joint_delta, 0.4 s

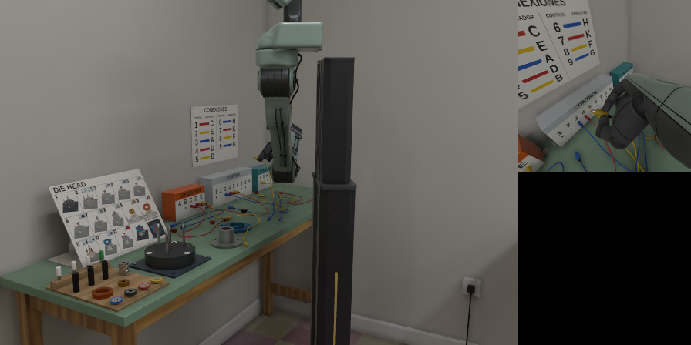R joints 100 27 91 38 -77 15, 150 -666 236, 68 -6 -73, -8 -100 1, 0, tips 22 41 129, 25 67 131, 8 53 76, -14 52 67. Torso joints 758. Base. Camera 132 1633 586, 1 -98 -18, -100 -1 0

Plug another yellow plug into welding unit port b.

R489500644460414631501t501509496i501492495m500500500r500500500 B500500500
